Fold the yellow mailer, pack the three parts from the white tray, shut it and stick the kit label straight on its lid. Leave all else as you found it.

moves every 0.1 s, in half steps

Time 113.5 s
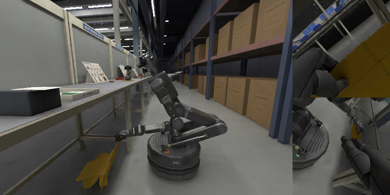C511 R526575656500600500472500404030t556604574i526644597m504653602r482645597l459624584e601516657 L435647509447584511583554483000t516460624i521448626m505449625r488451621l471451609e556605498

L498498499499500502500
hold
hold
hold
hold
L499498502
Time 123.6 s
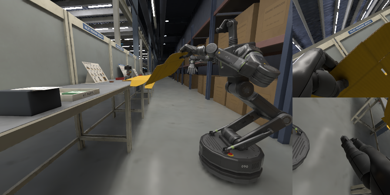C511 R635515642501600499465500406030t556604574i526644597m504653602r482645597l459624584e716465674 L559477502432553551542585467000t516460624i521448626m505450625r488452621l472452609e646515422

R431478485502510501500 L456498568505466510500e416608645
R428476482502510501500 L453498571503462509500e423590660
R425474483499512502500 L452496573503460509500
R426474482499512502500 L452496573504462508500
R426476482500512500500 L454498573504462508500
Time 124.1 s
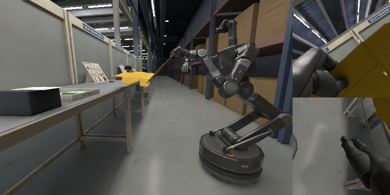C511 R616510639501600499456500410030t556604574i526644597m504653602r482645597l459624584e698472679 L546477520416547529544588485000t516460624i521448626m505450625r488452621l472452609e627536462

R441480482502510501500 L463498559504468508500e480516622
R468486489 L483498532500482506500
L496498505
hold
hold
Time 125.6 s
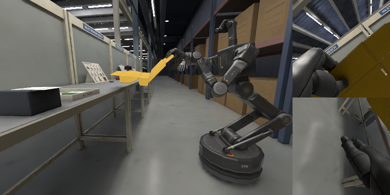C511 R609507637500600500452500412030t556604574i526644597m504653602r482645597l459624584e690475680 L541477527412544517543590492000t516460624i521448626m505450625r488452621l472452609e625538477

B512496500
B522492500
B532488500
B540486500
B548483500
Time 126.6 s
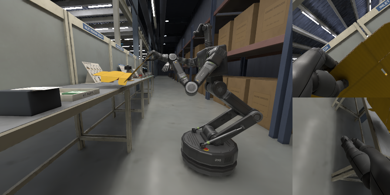C511 R564507659500600500452500412030t556604574i526644597m504653602r482645597l459624584e648475700 L496477550412544517543590492000t516460624i521448626m504450625r488452621l472452609e583538498

B567476499
B565477500
B561479500
B556480500
B551482499
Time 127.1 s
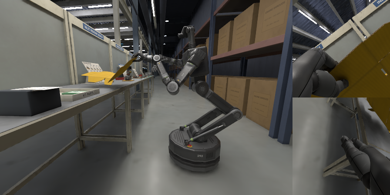C511 R533507674501600500452500412030t556604574i526644597m504653602r482645597l459624584e617475716 L465477565412544517543590492000t516460624i521448626m504450625r488452621l472452609e552538514

B543484500
B535487500
B527490500
B518494500
hold
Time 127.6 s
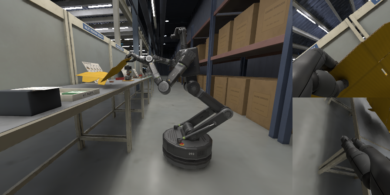C511 R519508681501600500452500412030t556604574i526644597m504653602r482645597l459624584e601475724 L451477572412544517543590491000t516460624i521448626m504450625r488452621l472452609e535539522

hold
R505496497
hold
hold
hold
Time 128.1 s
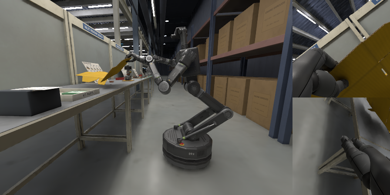C511 R519507681500600500452500412030t556604574i526644597m504653602r482645597l459624584e600475724 L451477572412544517543590492000t516460624i521448626m504450625r488452621l472452609e535538522

hold
hold
hold
Le496494488
Le486482461
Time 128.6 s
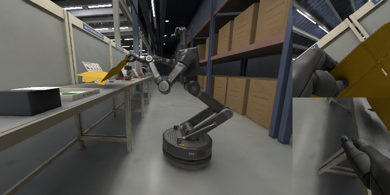C511 R519507681500600500452500412030t556604574i526644597m504653602r482645597l459624584e600475724 L451477572412544517543590492000t516460624i521448626m504450625r488452621l472452609e535538521

R501498498 L501498498e477468442
Le475460435
Le477454437
L503498497e479454442
L515514501495502509500e503482454
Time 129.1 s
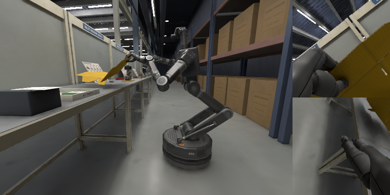C511 R519507681500600500452500412030t556604574i526644597m504653602r482645597l459624584e600475724 L451477572411543517542590491000t516460624i521448626m504450625r488452621l472452609e529528506

L530538506490502518500e533518471
L539554511486502523500
L540554511485502525500
L536558506489500528500
L532564500494500530500
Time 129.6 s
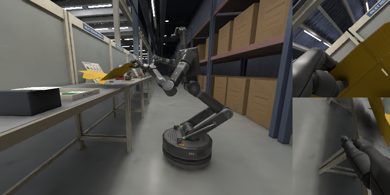C511 R519507681500600500452500412030t556604574i526644597m504653602r482645597l459624584e600475724 L459489574405528514525595481000t516461624i521448626m504450625r488452621l472452609e542537501

L528568497499500529500e591558512
L527570496503500528500e582542508
L523572495502498530500e553520493
L520574496504500531500e525502481
L516572495504500531500e504494480
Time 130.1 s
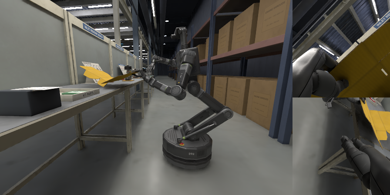C511 R519507681500600500452500412030t556604574i526644597m504653602r482645597l459624584e600475724 L466509574401501514499599483000t516461624i521448626m504450625r488452621l472452609e559546500

L514570496504500531500
L511564497504500531500
L509558497503500528500
L505548497503500522500
L503544497504500518500
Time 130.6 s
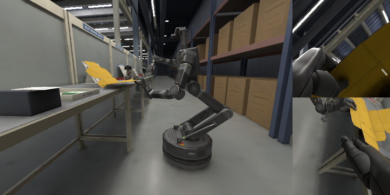C511 R519507681500600500452500412030t556604574i526644597m504653602r482645597l459624584e600475724 L468524574403479514477596486000t516461624i521448626m504450625r488452621l472452609e556545501

L503538499503500516500
L503532499501500515500
L503520499
L501508498501500504500
hold
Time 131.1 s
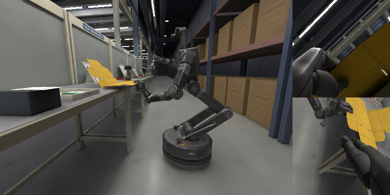C511 R519507681500600500452500412030t556604574i526644597m504653602r482645597l459624584e600475724 L469530574405471514469594486000t516461624i521448626m504450625r488452621l472452609e554546505

hold
hold
hold
L501496496t500467483i497529483m500505497
hold
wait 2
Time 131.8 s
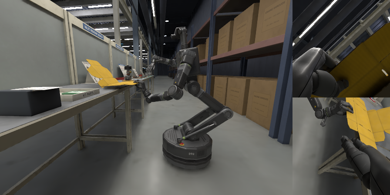C511 R519507681500600500452500412030t556604574i526644597m504653602r482645597l459624584e600475724 L469530574405471514469594487000t516461624i521449626m504450625r488452621l471452609e554546505

L501504498499500504500
L501512498498500506500
L501516498499498508500
L501514498497498508500
L503508499498500506500
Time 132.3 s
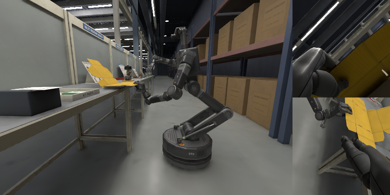C511 R519507681500600500452500412030t556604574i526644597m504653602r482645597l459624584e600475724 L469533574407467514465593485000t516461624i521449626m504450625r488452621l471452609e553546507

hold
hold
hold
L501498498500500500500t499482493i499515493m500502499r500501499l501500500
Lt500499500i500501500m500501500r500501500l500501500
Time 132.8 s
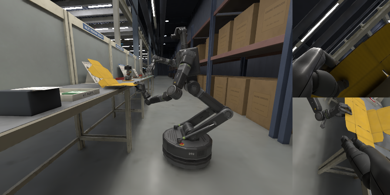C511 R519507681500600500452500412030t556604574i526644597m504653602r482645597l459624584e600475724 L469533574407467514465592485000t516461624i523449626m503450625r488452621l472452609e553546507

Lt500501500i498499500m500499500r500499500l500499500
Lt497501500i495498500m500498500r500498500l499498500
Lt498501499i498498500m500497500r500497500
Lt499500499i500496500m500496500r500496500l499496500
Lt499505499i500489500m500490500r500489500l499487501
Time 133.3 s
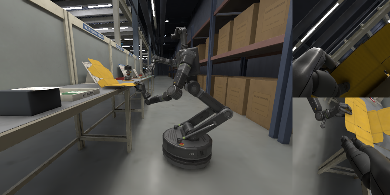C511 R519507681500600500452500412030t556604574i526644597m504653602r482645597l459624584e600475724 L469533574407467514465592484004t516467625i521448626m503447625r488449621l471449609e553546507

Lt498512499i500479497m500487500r500485500l500483501
Lt498519499i500475497m500482501r500482500l500482500
Lt499518500i500480499m501485501r500482500l501483500
Lt500511500i500489501m501485500l501485499
Lt500504501r500490500l501489499
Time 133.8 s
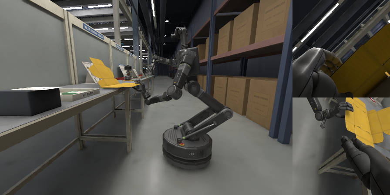C511 R519507681500600500452500412030t556604574i526644597m504653602r482645597l459624584e600475724 L469533573407466514464592484051t515487624i521420625m504423625r488424621l472421610e553546507

Ll501494499
Lt500499500
hold
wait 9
L505500497
L511500497
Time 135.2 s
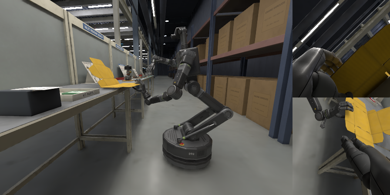C511 R519507681500600500452500412030t556604574i526644597m504653602r482645597l459624584e600475724 L469533573407466514464592484052t515487624i521419625m504420625r488420621l472418609e553546507

L522502497
L529504495
L537504489
L546502482
L557502475
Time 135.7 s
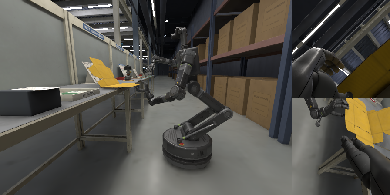C511 R519507681500600500452500412030t556604574i526644597m504653602r482645597l459624584e600475724 L479534571407467514465592484052t515487624i521419625m504420625r488420621l472418609e558546502

L563502470
L551500475
L526498486
hold
hold
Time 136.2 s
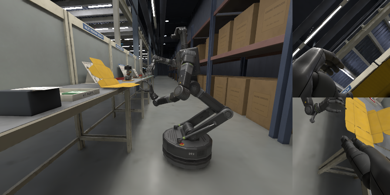C511 R519507681500600500452500412030t556604574i526644597m504653602r482645597l459624584e600475724 L487535567407467514465592484052t515487624i521419625m504420625r488420621l472418609e564545496

hold
L504486487506504487500
L510472478511510474500e530488460
L513464473513514468500
L513464475512514470500
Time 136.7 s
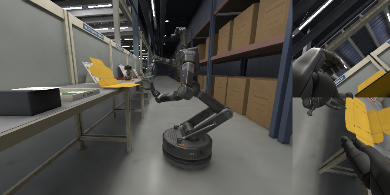C511 R519507681500600500452500412030t556604574i526644597m504653602r482645597l459624584e600475724 L488530564404482519480598493052t515487624i521419625m504420625r488420621l472418609e569543489

L513462475514514471500
L509462473512514470500
L498446470504516470500
L487428468495520471500
L482416466490522473500
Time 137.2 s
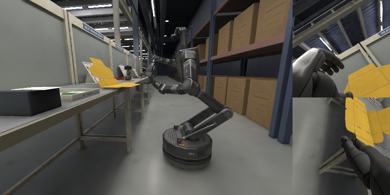C511 R520507681500600500452500412030t556604574i526644597m504653602r482645597l459624584e600475724 L489519558405505531504600498052t515487624i521419625m504420625r488420621l472418609e572532474

L480414466487522475500
L479414468487520475500
L481416468487520475500
L481414468488522473500
L480422470489520475500
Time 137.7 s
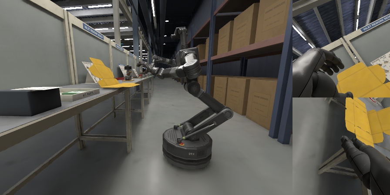C511 R519507681500600500452500412030t556604574i526644597m504653602r482645597l459624584e600475724 L483496550419533548528594482052t515487624i521419625m504420625r488420621l472418609e568502456

L487448481495512484500
L496480492
hold
hold
hold
hold
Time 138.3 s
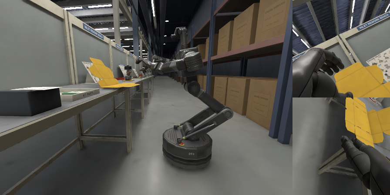C511 R519507681500600500452500412030t556604574i526644597m504653602r482645597l459624584e600475724 L483492548422537550532593480052t515487624i521419625m504420625r488420621l472418609e568491453

hold
L500500500
L499500502
hold
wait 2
L499498497
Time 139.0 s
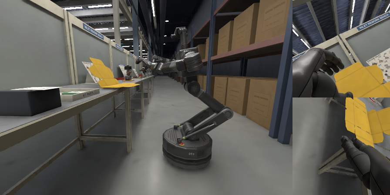C511 R519507681500600500452500412030t556604574i526644597m504653602r482645597l459624584e600475724 L483492549422537550532593480052t515487624i521419625m504420625r488420621l472418609e568492453

L497496495499498502500
L494494494499496502500
L489490490499490504500
L482486484500486506500
L480482478500482506500
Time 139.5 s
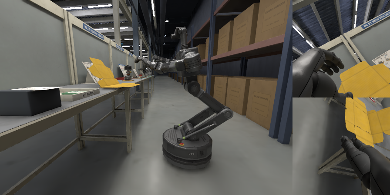C511 R519507681500600500452500412030t556604574i526644597m504653602r482645597l459624584e600475724 L480491546418535545530594482052t515487624i521419625m504420625r488420621l472418609e568493453

L475480473498476506500
L473480468496472505500
L470482463494468504500
L468486458491464501500
L469492454489462496500
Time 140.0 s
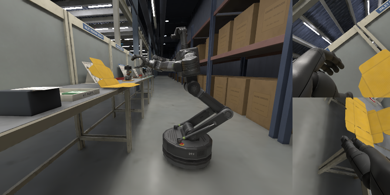C511 R519507681500600500452500412030t556604574i526644597m504653602r482645597l459624584e600475724 L472486535408534518532594486052t515487624i521419625m504420625r488420621l472418609e565496455

L472500451484460490500
L476508452482460485500
L480516453477460480500
L487524458472464471500
L493530464466468463500
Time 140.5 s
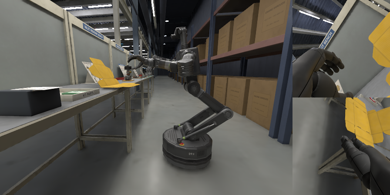C511 R519507681500600500452500412030t556604574i526644597m504653602r482645597l459624584e600475724 L467490523414547483550585483052t515487624i521419625m504420625r488420621l472418609e558499458

L501538473463476458500e465516522
L504542487461484453500e458520526
L503540511460498451500e446522535
L492530548462514451500e428526552
L483514589468534456500e415530571
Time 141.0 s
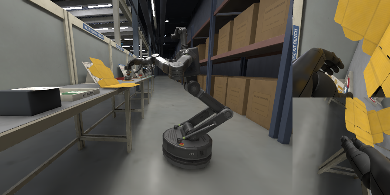C511 R519507681500600500452500412030t556604574i526644597m504653602r482645597l459624584e600475724 L467501525441568456580544460052t515487624i521419625m504420625r488420621l472418609e545504466

L475496625476548465500e406526586
L479480645481558475500e406516597
L493470654482564477500e412498599
L513474637486560472500e426478583
L531488597492548466500e447460552
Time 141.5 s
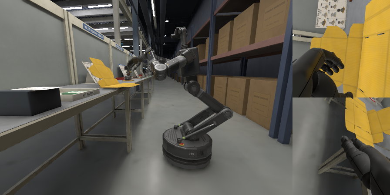C511 R519507681500600500452500412030t556604574i526644597m504653602r482645597l459624584e600475724 L465497562443578474557515419052t515487624i521419625m504420625r488420621l472418609e522505489

L543504548497530459500e469454517
L546510513500516456500e484454497
L547510497500508456500e491454489
L550506489500504456500e494456485
L549502487499502458500e496458486
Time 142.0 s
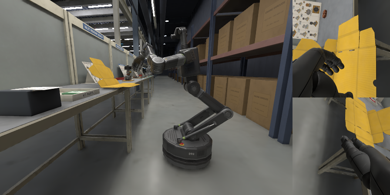C511 R519508681500600500452500412030t556604574i526644597m504653602r482645597l459624584e600475724 L478500565473594478549494413052t515487624i521419625m504420625r488420621l472418609e517494490

L547496484498502461500e500460487
L545492486499502466500e501464490
L541488484498500468500e501468490
L537488485499500472500e501474492
L532486487499500477500e500478494
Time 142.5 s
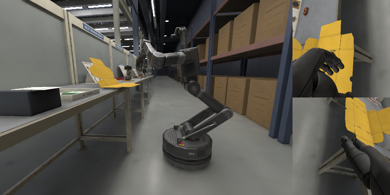C511 R519507681500600500452500412030t556604574i526644597m504653602r482645597l459624584e600475724 L489499562498597477544480413052t515487624i521419625m504420625r488420621l472418609e517485487

L527486488500500481500e502482494
L522488491499500485500e501484496
L517492493499500489500e501488498
L510496495501500492500
L506496496
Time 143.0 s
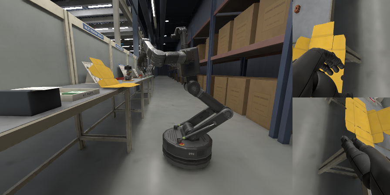C511 R519508681500600500452500412030t556604574i526644597m504653602r482645597l459624584e600475724 L494496561511597477541474413052t515487624i521419625m504420625r488420621l472418609e518482486

L503496497500500500500
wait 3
L501498498
hold
L503498497
hold
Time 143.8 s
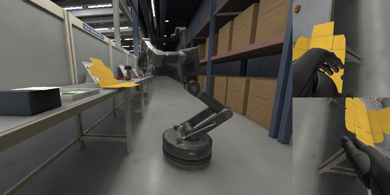C511 R519507681500600500452500412030t556604574i526644597m504653602r482645597l459624584e600475724 L494496560511597477541474413052t515487624i521419625m504420625r488420621l472418609e518482486

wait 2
Lt502499500i500498500
Lt523489500i501484499m500492502r499497501
Lt547466490i503463492m499473502r498484501l498493499
Lt552444473i504452482m500450494r497459494l494484495
Lt530431458i504458476m500438476r496445480l490469485
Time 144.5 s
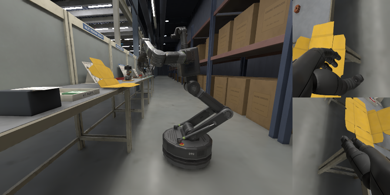C511 R519507681500600500452500412030t556604574i526644597m504653602r482645597l459624584e600475724 L494496560511597477541474413054t560458616i524385619m504392627r486402623l470411608e518482486

Lt496438458i503473480r496455477l491470481
Lt485462474l494480485
Lt485484491i501494494m500493493l497491492
Lt492495498r500497496l498495494
B502501500
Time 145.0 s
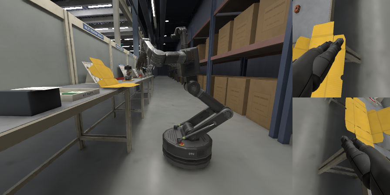C511 R519507681500600500452500412030t556604574i526644597m504653602r482645597l459624584e600475724 L494496560511597477541474413031t558398575i527357598m504346602r482356599l460379588e518482486

Ll500498497 B508507500
L501498498l500498497 B518515499
B530524499
Lt501500500 B539531499
B545536499
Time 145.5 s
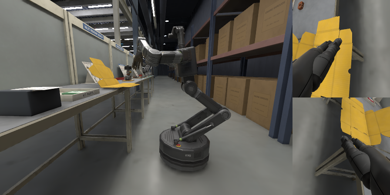C511 R508507674500600500452500412030t556604574i526644597m504653602r482645597l459624584e588475716 L483496553511597477541474412030t556396575i527357597m504346602r482355597l461379588e506482478

B549539499
B550540499
Lt498499500 B547538499
B542533498
B535527499
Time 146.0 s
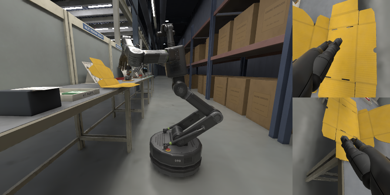C511 R480507657501600500451500413030t556604574i526644597m504653602r482645597l459624584e562475700 L455496537511597477541474412030t556396574i527357597m504346602r482355597l461379588e478481462

Lt501500500 B525520499
B513511500
hold
Lt499500500
Lt498499500
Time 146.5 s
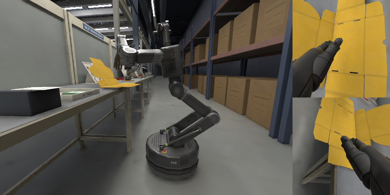C511 R474507653500600500451500413030t556604574i526644597m504653602r482645597l459624584e556474695 L448496532511597477540474412030t557397574i527357597m504346602r482355597l461379588e471481458

hold
Lt500499500
Lt499500500
Lt501500500
hold
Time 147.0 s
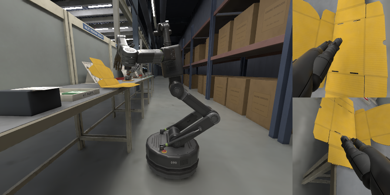C511 R473508653501600500451500413030t556604574i526644597m504653602r482645597l459624584e555475695 L447496533511597477540474412030t556396574i527357597m504346602r482355597l461379588e471482458

Lt502501500
Lt501500500
R496502501500502500500 L500506500t499500500
R470522520500508500500 L499540516492504497500
R442546542500516500500 L497576533487506494500
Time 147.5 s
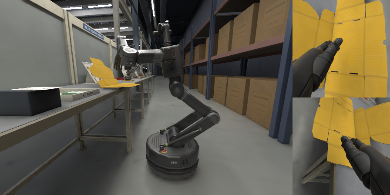C511 R473508654500600500450500413030t556604574i526644597m504653602r482645597l459624584e554475695 L448497533511597476540474412030t557397574i527357597m504346602r482355597l461379588e470483459

R424558550499520502500 L495592540484506492500t498499500
R418556542499518504500 L494586536485506495500
R409546514496514507500 L499560521491504497500
R403536488493510508500 L503532505496502499500t502501500
R399530475492508510500 L503516497498500499500t501500500
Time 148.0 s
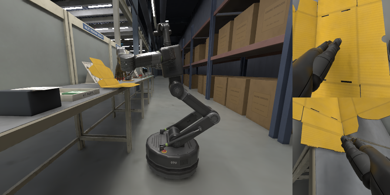C511 R452522662498600497438496421030t556604574i526644597m504653602r482645597l459624584e539483694 L447517541515592464535461414029t555396574i527357597m504346602r482355597l461379588e467490467

R396530471490508511500e417532476 L501516498498500499500
R395530473490508511500 L500516500496500499500
R395530473490506511500 L500516500t501500500
R396530469489506513500 L503516499498500499500t500501500
R405528464489506513500 L503516499498500499500
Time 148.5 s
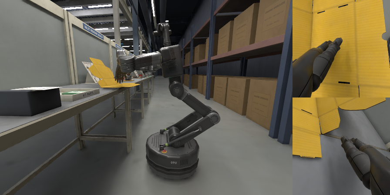C511 R422531655489598487434483427030t556604574i526644597m504653602r482645597l459624584e518492685 L446522541515591462534459415030t558397574i527357597m504346602r482355597l461379588e467492468

R422524449487502513500 L503512499t499500500
R438520433487496515500 L501510498t498499500
R450520424486494516500e458530461 L501510496
R452518423484494516500 L503510497t498499500
R455514421484492516500 L503508499t501500500
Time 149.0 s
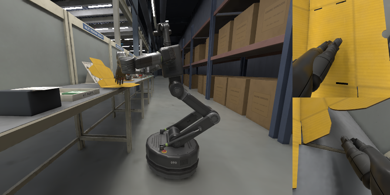C511 R406537640479595476438468429030t556604574i526644597m504653602r482645597l459624584e505500674 L446525541516591461534458416030t556396574i527357597m504346602r482355597l461379587e467493468

R457506420484492516500 L503508499t501500500m500499499
R464494418484490516500 Lt500500501m501499499
R474482422483490513500 Lt499500500m501499499
R484464435489488509500 Lm502501501
R496450456496488505500e477480486
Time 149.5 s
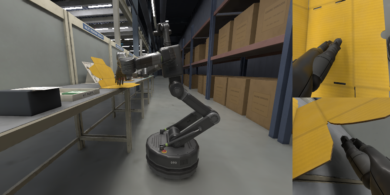C511 R396536618472587459450450429030t556604574i526644597m504653602r482645597l459624584e496506663 L447526541516591461534458416031t556396574i527357597m503344600r482355597l461379587e468494467

R513430481504486499500 L503502499502500501500
R528418497511484493500 L503508497508500503500m501501500
R539414503516484489500 L504520493517502506500m501502501
R546418501518484489500 L505532491526502511500m501503502
R553422499520484490500 L506542489530500512500
